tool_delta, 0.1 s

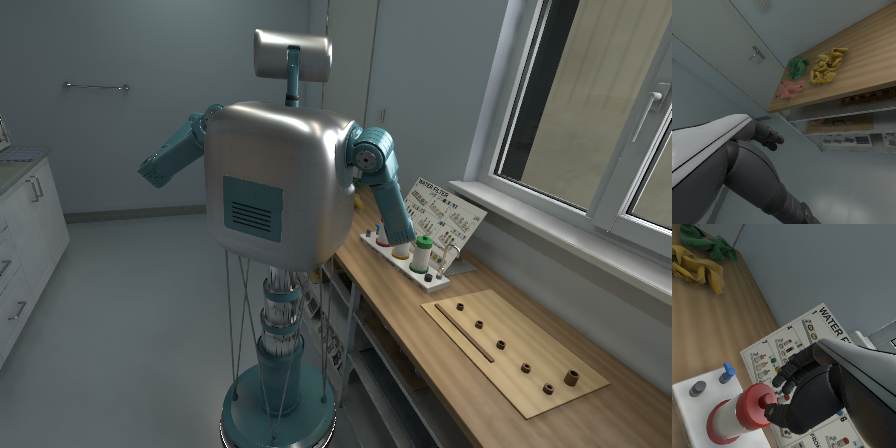R 266 538 1329, 4 100 2, 59 -4 81, 22, tips 15 28 124, 24 64 125, 6 66 125. L -441 460 1458, 0 100 0, -38 0 -92, 96, tips 15 12 123, 21 -106 124, 4 -106 125. Base. Camera 741, 4 43 90, 100 -8 0

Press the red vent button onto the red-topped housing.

R495491460500500500523t500489501i500514500m500512500 L500500500
